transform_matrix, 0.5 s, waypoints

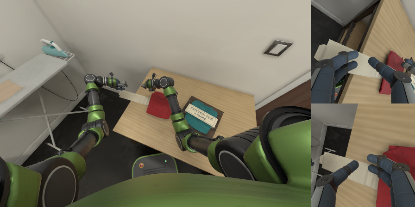R 647 -30 109, 47 21 -86, -16 -94 -31, 16, tips 0 -17 145, 12 16 146, -12 16 146. L 695 151 102, 25 -56 -79, -14 -82 55, 20, tips 0 19 146, 12 -17 146, -12 -18 146. Base. Camera 101 -11 767, 51 -8 -85, -15 -99 0
right matrix: 0.869 -0.159 0.468 0.647 -0.283 -0.936 0.208 -0.030 0.405 -0.314 -0.859 0.109; gripper: 0.016; thumb: 0.000 -0.017 0.145; index: 0.012 0.016 0.146; middle: -0.012 0.016 0.146
left matrix: 0.958 -0.143 0.250 0.695 0.024 -0.825 -0.565 0.151 0.287 0.547 -0.787 0.102; gripper: 0.020; thumb: 0.000 0.019 0.146; index: 0.012 -0.017 0.146; middle: -0.012 -0.018 0.146
base: 0.000 0.000 0.000

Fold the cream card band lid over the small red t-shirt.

right matrix: 0.870 -0.160 0.467 0.647 -0.283 -0.936 0.207 -0.030 0.404 -0.312 -0.860 0.108; gripper: 0.017; thumb: 0.000 -0.018 0.146; index: 0.012 0.017 0.146; middle: -0.012 0.017 0.146
left matrix: 0.958 -0.143 0.249 0.696 0.024 -0.824 -0.565 0.151 0.286 0.548 -0.786 0.102; thumb: 0.000 0.020 0.146; index: 0.012 -0.018 0.146
base: 0.002 0.138 -0.145
